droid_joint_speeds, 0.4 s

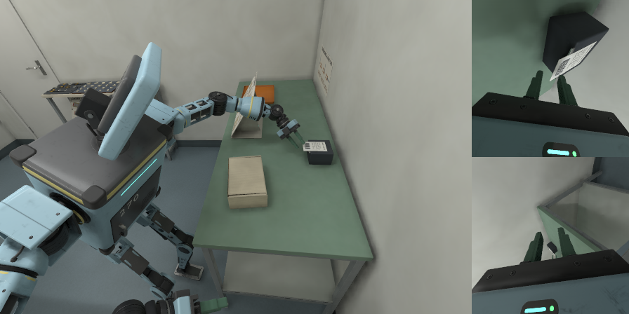R joints 89 72 -73 129 -129 30 -46, 513 -201 159, 65 58 -48, -50 -14 -85, 30. L joints 94 76 -83 60 -35 43 -135, 586 616 86, 72 -34 -61, 69 18 70, 30. Torso joints 402. Base. Camera 673 -339 802, -33 69 -64, 93 37 -8

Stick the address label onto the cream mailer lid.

[0.00, 0.00, 0.00, 0.01, -0.01, 0.00, 0.01, 0.73, 0.08, -0.23, 0.05, -0.42, -0.04, 0.21, -0.06, 0.73, 0.000, 0.000, 0.000, 0.000]
